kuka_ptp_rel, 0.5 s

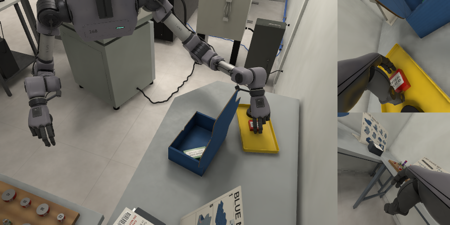R joints -13 21 135 9 -64 16, 448 -319 883, 33 1 -94, 94 1 33, 54, tips 15 12 124, 24 81 125, 5 81 125, -11 40 66, -27 37 59. L joints 25 38 75 46 -64 -38, 591 548 825, 12 21 -97, -92 39 -3, 68, tips 15 -6 124, 24 -88 125, 5 -89 125, -11 -40 66, -27 -37 60. Torso joints 390. Base. Camera 1211 -84 1695, -67 23 -71, 31 95 1

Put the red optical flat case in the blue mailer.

R: PTP_REL {A1 -0.02, A2 0.13, A3 -0.01, A4 0.03, A5 0.04, A6 0.09}
R: GRIP(53.8)
L: PTP_REL {A1 -0.08, A2 -0.15, A3 -0.17, A4 -0.06, A5 0.23, A6 -0.12}
L: GRIP(55.7)
L: SET_thumb({thumb_x 0.0, thumb_y -6.2, thumb_z 0.0})
L: SET_index({index_x -0.5, index_y 6.2, index_z 0.0})
L: SET_middle({middle_x 0.0, middle_y 8.4, middle_z 0.0})
